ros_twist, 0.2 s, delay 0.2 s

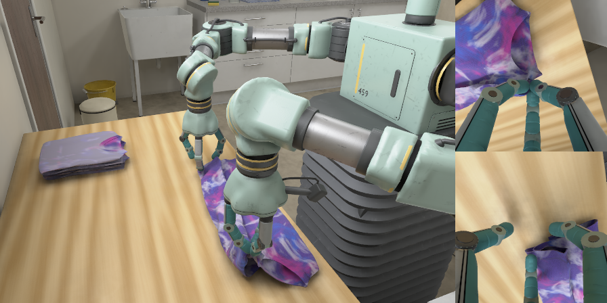R 496 -167 26, -3 -7 -100, -57 82 -4, 54, tips 0 -35 146, 30 18 147, -30 18 146. L 535 238 89, 0 0 -100, 0 100 0, 0, tips 0 6 148, 8 -7 147, -7 0 146. Base. Camera 731 632 509, -31 -82 -49, -93 36 0

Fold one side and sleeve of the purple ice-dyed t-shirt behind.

right_twist: {linear: {x: -0.002, y: 0.000, z: -0.008}, angular: {x: 0.00, y: 0.00, z: 0.00}}
right_gripper: {position: 0.054}
right_thumb: {thumb_x: 0.000, thumb_y: 0.000, thumb_z: 0.000}
right_index: {index_x: 0.000, index_y: 0.000, index_z: 0.000}
right_middle: {middle_x: 0.000, middle_y: 0.000, middle_z: 0.000}
left_twist: {linear: {x: 0.000, y: 0.000, z: 0.000}, angular: {x: 0.00, y: 0.00, z: 0.00}}
left_gripper: {position: 0.025}
left_thumb: {thumb_x: 0.000, thumb_y: 0.000, thumb_z: 0.000}
left_index: {index_x: 0.000, index_y: 0.000, index_z: 0.000}
left_middle: {middle_x: 0.000, middle_y: 0.000, middle_z: 0.000}
cmd_vel: {linear: {x: 0.000, y: 0.000}, angular: {z: 0.00}}
